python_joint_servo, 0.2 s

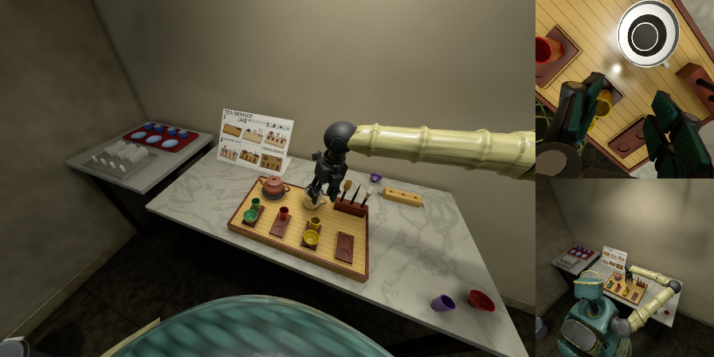R joints 107 31 79 117 -78 -81 53, 602 14 182, 1 1 -100, 52 -86 0, 56. Torso joints 619. Base. Camera 128 31 654, 69 28 -67, 38 -93 0
arm.servo_j([1.869, 0.539, 1.380, 2.049, -1.366, -1.415, 0.929])
arm.gripper.move(0.056)
torso.move(0.619)
base.move(0.000, 0.000, 0.000)

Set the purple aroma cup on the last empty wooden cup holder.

arm.servo_j([1.877, 0.661, 1.365, 2.146, -1.378, -1.431, 0.922])
